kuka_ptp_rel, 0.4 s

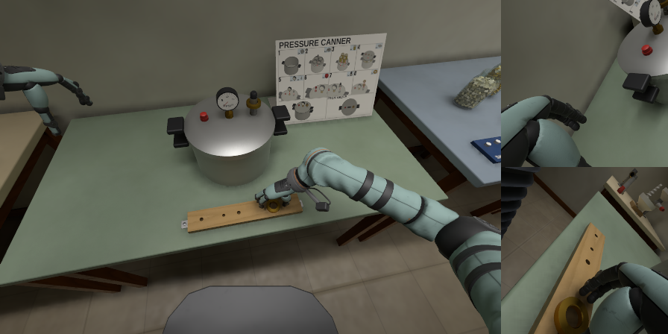R joints 44 43 -48 109 94 -75 -13, 407 -68 33, 0 0 -100, 0 100 0, 54, tips 12 6 105, 18 72 105, 3 73 105. L joints 93 108 -74 119 110 -65 46, 476 360 312, 0 0 -100, -98 17 0, 76, tips 13 5 105, 18 -84 105, 3 -84 105. Torso joints 205. Base. Head 0 45. Camera 162 1 576, 57 0 -82, 0 -100 0

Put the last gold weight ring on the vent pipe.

R: PTP_REL {A1 -0.24, A2 -0.17, A3 -0.02, A4 -0.27, A5 -0.18, A6 0.13, A7 -0.34}
R: GRIP(21.8)
R: SET_thumb({thumb_x 0.1, thumb_y 10.4, thumb_z 0.1})
R: SET_index({index_x 0.0, index_y -10.0, index_z 0.1})
R: SET_middle({middle_x 0.0, middle_y -9.3, middle_z 0.1})
L: PTP_REL {A1 -0.05, A2 -0.02, A3 -0.04, A4 0.00, A5 -0.07, A6 0.07, A7 -0.01}
L: GRIP(76.8)
